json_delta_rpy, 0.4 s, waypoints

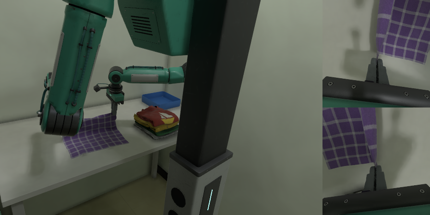R 470 -24 106, 13 -2 -99, 99 -10 13, 2. L 500 225 103, 13 -7 -99, -99 10 -14, 2. Base. Camera -474 533 603, 67 -63 -38, -66 -75 9

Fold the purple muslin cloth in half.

{"right": {"position": {"x": -50.8, "y": 6.1, "z": -1.6}, "rotation": {"roll": -0.3, "pitch": -4.6, "yaw": 0.0}, "grip": 0.00}, "left": {"position": {"x": -47.2, "y": 6.0, "z": -2.1}, "rotation": {"roll": -0.6, "pitch": -4.9, "yaw": 0.0}, "grip": 0.00}}
